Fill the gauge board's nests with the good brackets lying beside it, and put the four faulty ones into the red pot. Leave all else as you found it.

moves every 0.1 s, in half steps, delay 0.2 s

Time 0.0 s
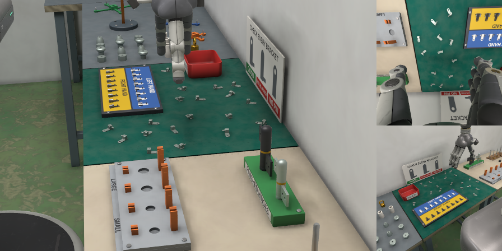C526 R492620587500600500492500600152t500408676i530590678m500590678r470590678e411498611

hold
Ri500503499r500503499
Ri500513494r500513494
Ri500520490r500520490
Ri500527483r500527483
Ri500521485r500521485
Ri500513489r500513489
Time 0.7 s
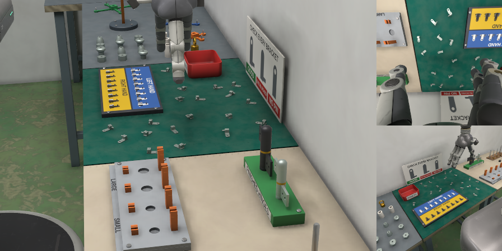C526 R492620587500600500492500600152t500407676i530610668m500590678r470610668e411498611

Ri500507494r500507494
hold
Rt500501500m500499500
R508508506500498500500t500509500m500491500
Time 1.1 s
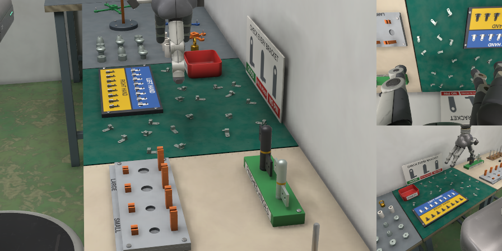C526 R492620587500600500492500600152t500407676i530624657m500590678r470624657e411498611

R524522515502494499500t500512500m500488500
R542540526503490501500t500511499m500489499
R556554534503486501500t500509499m500490499
R564560540502484499500t500507500m500489500
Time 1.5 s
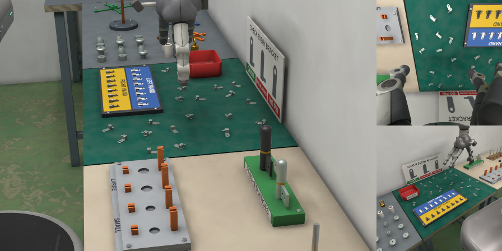C526 R497625590500600501488499599136t500419676i530625657m500578678r470625657e416503610

R564560540502484499500t500507500m500488500
R556552534502486499500t500507500m500488500
R542540526502490499500t500507500m500488500
R525522517501494497500t500508500m500488500
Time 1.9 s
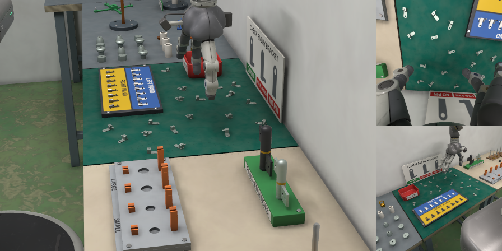C526 R510638598498600503476497597113t500427676i530625657m500564678r470625657e429515610

R508508506t500508499m500488500
R502500499t500509500m500488497
Rt500509500m500488491
Rt500510500m500487485
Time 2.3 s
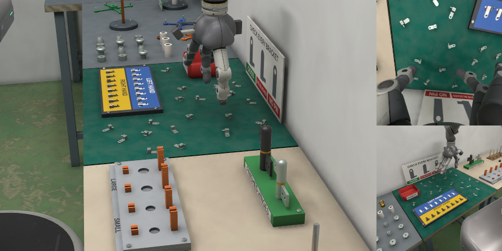C526 R513641601499600503474496596090t500436676i530625657m500549677r470625657e431519610

Rt500510500m500488486
Rt500510500m500489491
Rt500510495m500490496
Rt500512489m500490499
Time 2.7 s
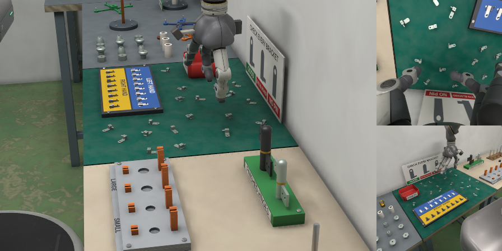C526 R513641601499600503474497596062t500447676i530625657m500532661r470625657e431519610

Rt500512485m500488500
Rt500513486m500489500
Rt500510491m500495500
Rt500507496m500496500
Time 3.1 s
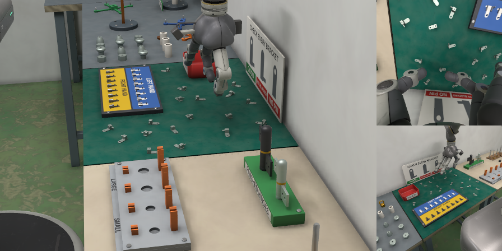C526 R513641601499600503474497596032t500463662i530625657m500519660r470625657e431518610

Rt500505500
Rt500505501
Rt500509501
Rt500503500m500499499
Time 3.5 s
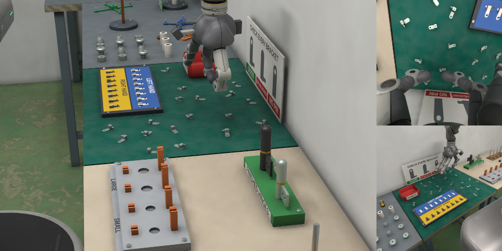C526 R513641601499600503474497596021t500471658i530625657m500515660r470625657e431518610

Rt500502499i500495504m500497498r500495504
Rt500505500i500500501m500501500r500500501
Rt500506500m500501501
Rt500506500
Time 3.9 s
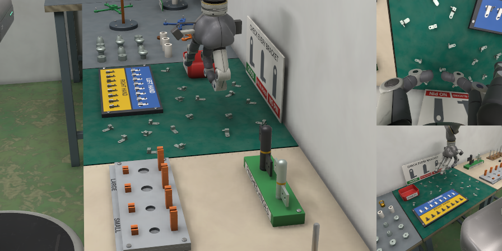C526 R513641601499600503474497596015t500476658i530622659m500514659r470622659e431518610

R511518509502498499500t500501500m500499500
R532544521503494501500t500501499i500496503m500497499r500496503
R543572528503490501500t500500499i500501500m500500499r500501500
R546590529503490501500t500503500m500501500
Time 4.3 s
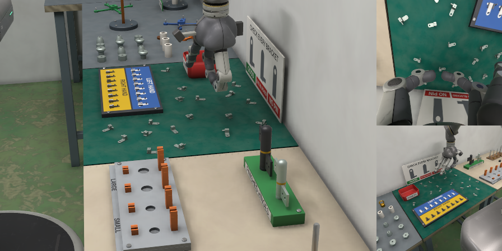C526 R516645602499600504472495596011t500480658i530623658m500514660r470623658e435523610

R530570521502494499500
R512532511
Rt500501500
R498498501
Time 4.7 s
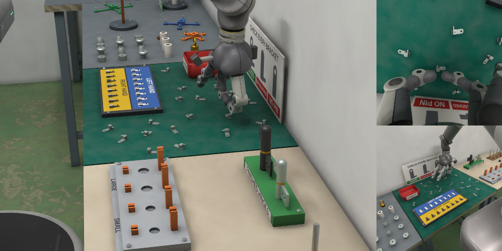C526 R523659607498600505467494594009t500483658i530625657m500515660r470625657e442536611

hold
R502510499
R502524499498498501500
R500528500
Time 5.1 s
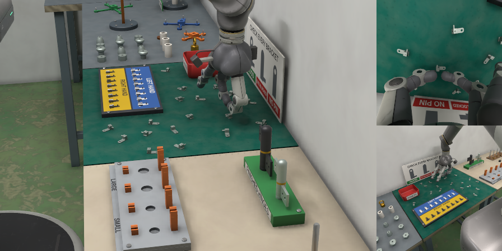C526 R523659607498600506467494594009t500483658i530625657m500515660r470625657e442536611

R501518502
R500506500t500505500m500495500
hold
Rm500495500
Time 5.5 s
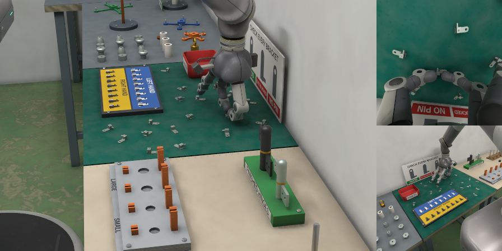C526 R523664607498600505466495594007t500484658i530625657m500514660r470625657e443539611

Rt500501500m500495500
R498492501t500500499i500498502m500498499r500498502
R498482501t500501498i500493506m500498498r500493506
R484474503500510500500t500503498i500493506m500497498r500493506
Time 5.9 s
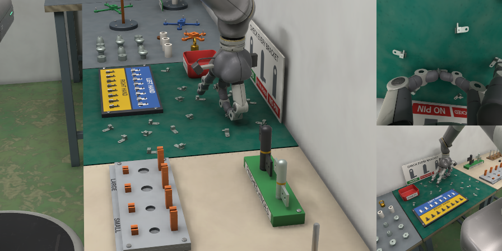C526 R523663607498600505466495594001t500486658i530624657m500510661r470624657e443539611

R458472508500528500500i500494505r500494505
R428474512500548500500t500503499i500495504r500495504
R402484516500564500500
R388490519500572500500
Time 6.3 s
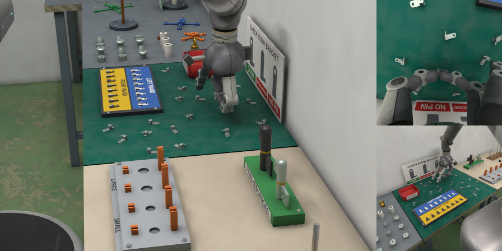C526 R515657608499600505487495599001t500486658i530617664m500511660r470617664e438527612

R386492520500576500500i500498501r500498501e450424538
R386494520501576502500e453432541
R386494520501574502500i500498501r500498501e454442539
R386496520501576502500i500497502m500496498r500497502e454448539
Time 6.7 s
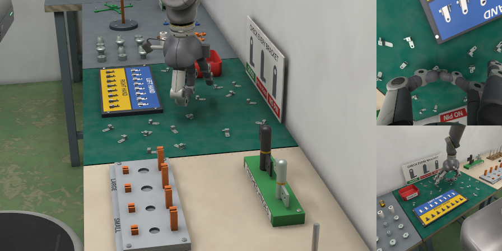C526 R490656613503600504542495590001t500486658i530613666m500511660r470613666e427510620

R386498520501576502500e454454539
R386498520501574502500e455460536
R386500520501574502500
R403502518501566502500
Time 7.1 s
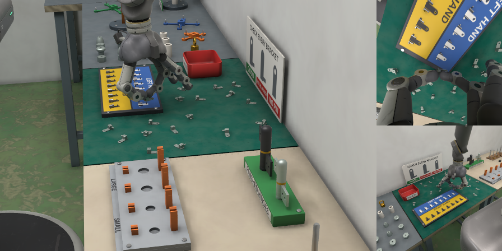C526 R465655617505600503585494552001t500486658i530611668m500511660r470611668e416499628

R427506514501550502500
R456506508501528502500
R484504501501510502500
hold
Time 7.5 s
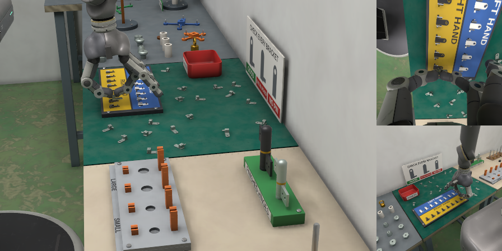C526 R448656620506600501599494516001t500486658i530611668m500511660r470611668e410495632

R500500500
hold
R500506500
R499518498499498503500
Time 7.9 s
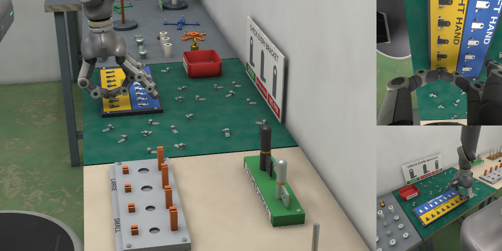C526 R448656620505600501599495515001t500486658i530611668m500511660r470611668e410495632

R499520496
R499516498500498500500
R500510500
Rt500502499
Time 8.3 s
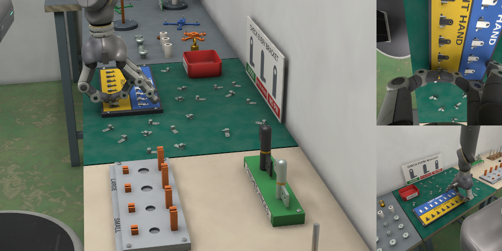C526 R448659620504600501599496516001t500486658i530611668m500510660r470611668e414497631

Rt500501499m500498499
R501502502t500499500m500501500
R500502500t500498500m500502500
Rt500497500m500504500
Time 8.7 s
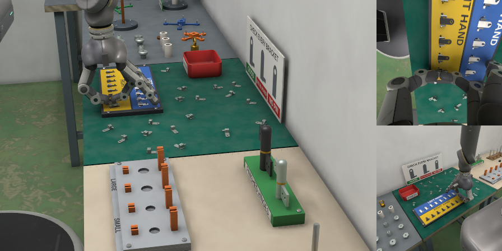C526 R448660620504600501599495517001t500486658i530611668m500510660r470611668e414498630

Rt500497500i500504497m500504500r500504497
Ri500509494r500509494
Ri500511492r500511492
Ri500508493r500508493
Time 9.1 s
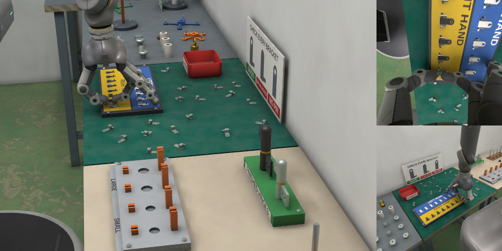C526 R448660620505600501599495517008t500483658i530615665m500514660r470615665e414498630

R500492500i500504496r500504496
R500482500i500504497r500504497
R512474492500504500500
R531472479500508500500
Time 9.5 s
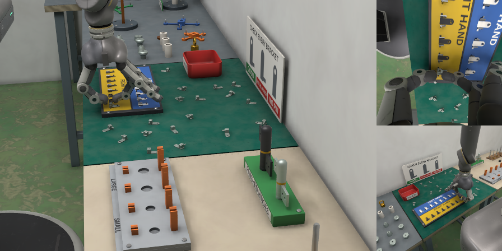C526 R448658620505600501599495516009t500483658i530620661m500515660r470620661e413496631

R550482462500512500500i500502498r500502498
R569498449500518500500
R578508444500520500500
R581512441500520500500
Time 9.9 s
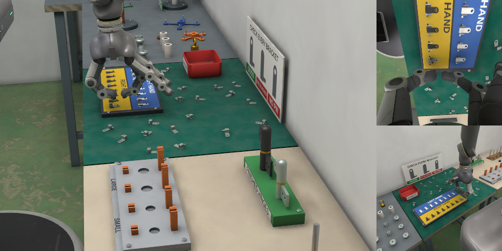C526 R458655612505600500600495507009t500483658i530625657m500515660r470625657e414498631

R569514449500518500500
R552516461500514500500
R531512479499508498500
R512504492
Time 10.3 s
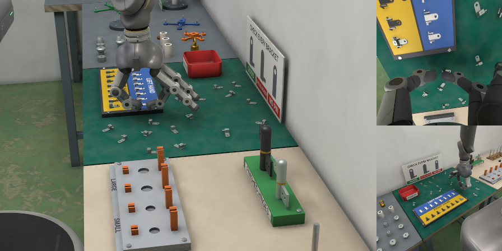C526 R473658601504600500600496494009t500483658i530625657m500515660r470625657e424506628

hold
hold
R498504501
R500516500
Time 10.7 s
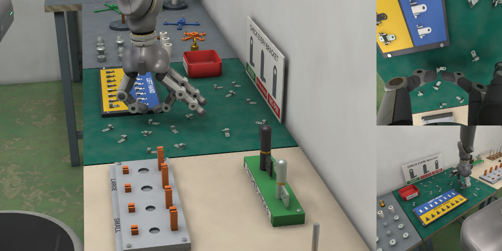C526 R475658600505600500600495492009t500483658i530625657m500515660r470625657e425507628

R499528498499498498500
R499526498
R499514498t500504500m500496500
Rt500505500m500495500
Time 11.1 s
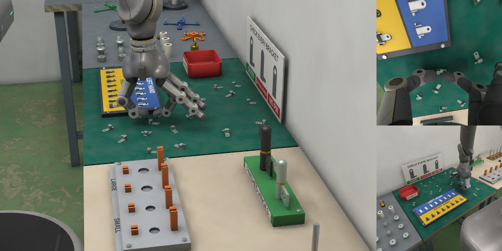C526 R475663600505600499600495493009t500483658i530625657m500515660r470625657e427509626

Rt500505500m500495500
Rt500505500m500495500
Rt500500499m500499499
R500490500t500501498i500496504m500497498r500496504
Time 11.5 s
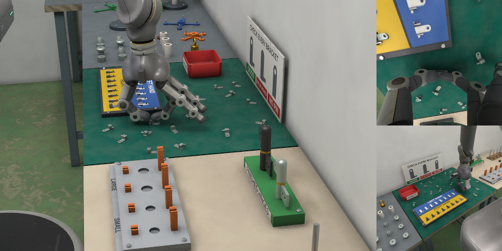C526 R475663600506600499600494493001t500487659i530625657m500511661r470625657e427510626

R496478508500498500500i500493506r500493506
R483464548500488500500t500502498i500493506m500496498r500493506
R467460589500476500500t500502499e459458552
R462474606500472500500i500495503r500495503
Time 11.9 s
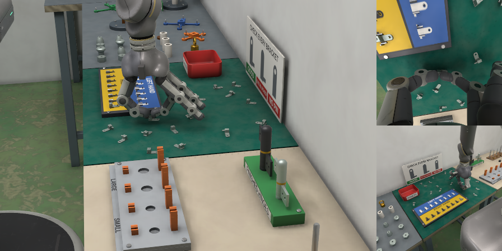C526 R473659604506600500600494497001t500486658i530619662m500511660r470619662e424506628

R464494594498474501500i500496503r500496503
R480502553501484502500i500496503r500495503
R494500519i500496503r500496503
hold
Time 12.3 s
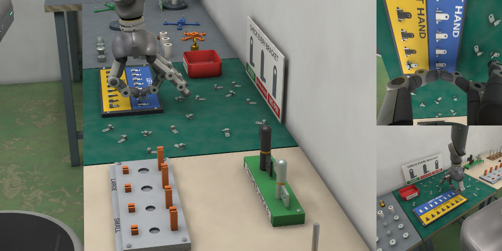C526 R467656623506600500599494515001t500486658i530614666m500510660r470614666e417500638

R501500497500500500500
hold
R500502500
R500514500
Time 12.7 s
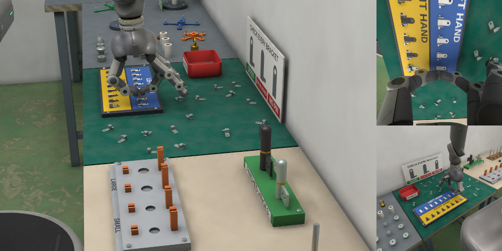C526 R467656623505600501599495515001t500486658i530611668m500510660r470611668e417500638

R498524501
R498522501
R497514499
R500506500
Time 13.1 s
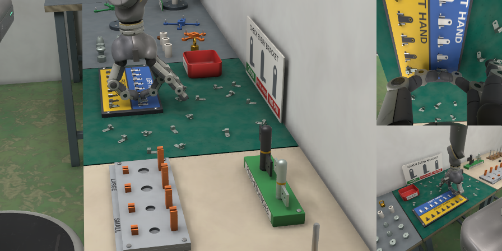C526 R466660623505600501599495515001t500486658i530611668m500510660r470611668e420502637

R500504500m500497499
Rt500501500m500499500
Rt500499500m500501500
Rt500497500m500502500
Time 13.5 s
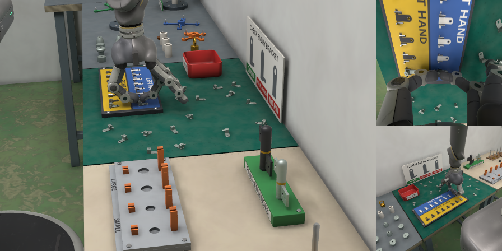C526 R466660623505600501599494515001t500486658i530611668m500511660r470611668e421503636

Rt500496500m500504500
Rt500497500
Ri500502498r500502498
Ri500508494r500508494
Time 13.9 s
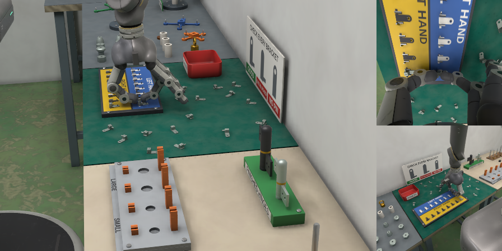C526 R466661623505600501599495515008t500483658i530611668m500514660r470611668e421503636

R500498500i500511492r500511492
R500488500i500510493r500510493
R501478497500502500500i500506495r500506495
R511472477500512500500
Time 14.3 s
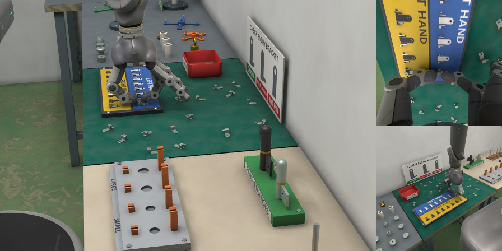C526 R466660623505600501599495515009t500483658i530622660m500515660r470622660e420502637

R524474452500524500500i500503497r500503497
R538486424501536502500
R548496406501544502500
R551504400500546500500r500504496
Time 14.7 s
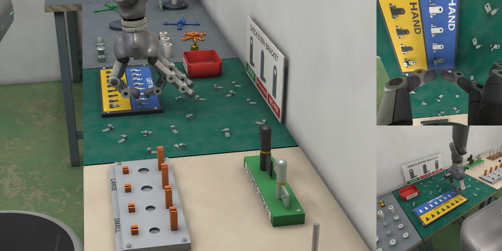C526 R471655613505600500600495498009t500483658i530622659m500515660r470622660e420502635

R551504400499548498500
R549506401499548498500i500504496
R551506400499546498500
R552508398499546498500e543554477
